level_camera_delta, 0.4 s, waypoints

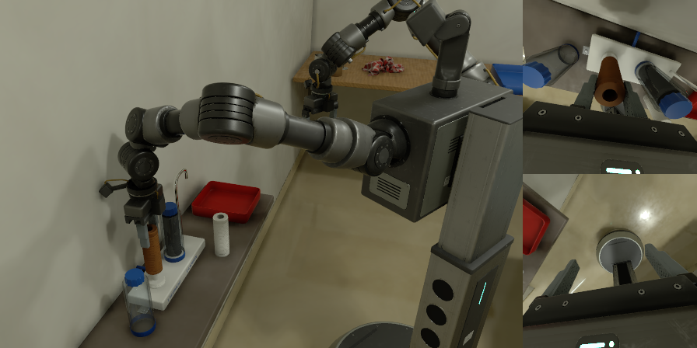R 194 621 1408, 0 100 0, 79 0 62, 110. L -269 677 894, 0 100 0, 22 0 97, 42. Base. Camera 854, 0 49 87, 100 0 0

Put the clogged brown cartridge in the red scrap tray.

R501500500500500500500 L543421522500510500496 B500500500
